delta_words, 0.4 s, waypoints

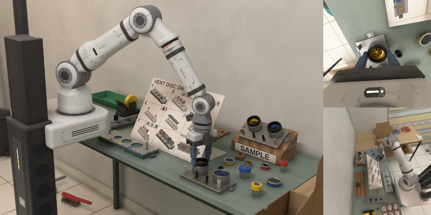R 158 676 1464, -1 100 1, 83 0 56, 56. Base. Camera 740, 0 30 95, 100 -2 0

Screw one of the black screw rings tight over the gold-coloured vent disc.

R left 1 tipnear 1 cw 53 close 4 B500500500
